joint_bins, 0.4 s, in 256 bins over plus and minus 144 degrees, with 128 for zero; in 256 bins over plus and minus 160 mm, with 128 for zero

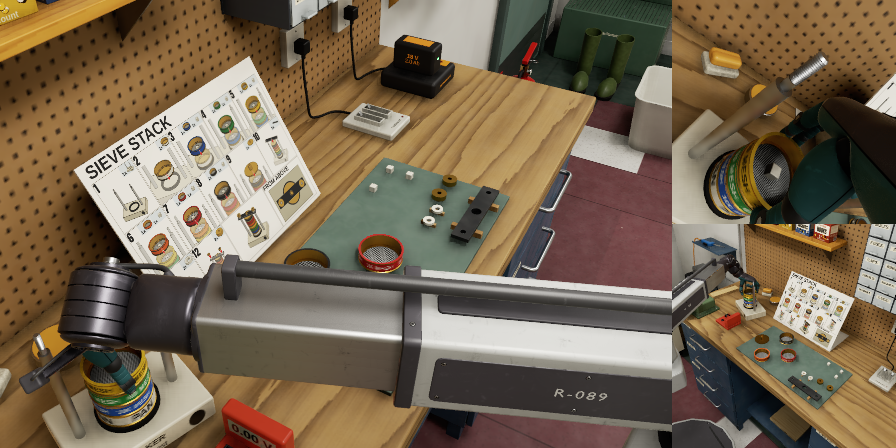R joints -31 92 163 -32 -71 48, 702 296 136, -4 -14 -99, 97 -24 0, 74, tips 15 2 122, 24 91 122, 6 91 123, -8 28 65, -17 31 57. Torso joints 700. Base. Camera 166 541 794, 46 -62 -64, -80 -60 0

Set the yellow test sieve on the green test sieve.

128 128 128 128 128 128 237 128 122 128 128 135 126 128 134 128 128 128 130 128 128 130 128 128 128 128
